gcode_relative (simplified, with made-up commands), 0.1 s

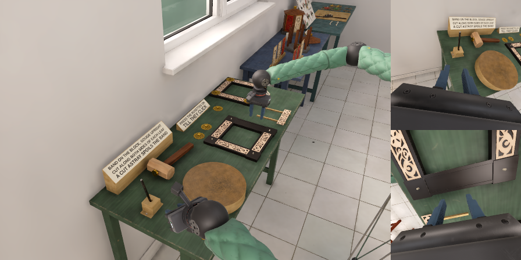R 785 -320 839, 0 0 -100, 100 -1 0, 48. L 728 528 994, 71 -34 -61, -43 -90 0, 30. Base. Camera 376 1005 1688, 42 -71 -57, -86 -50 -1

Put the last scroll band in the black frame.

T1 G91 G1 X-17.6 Y-20.3 Z0.1
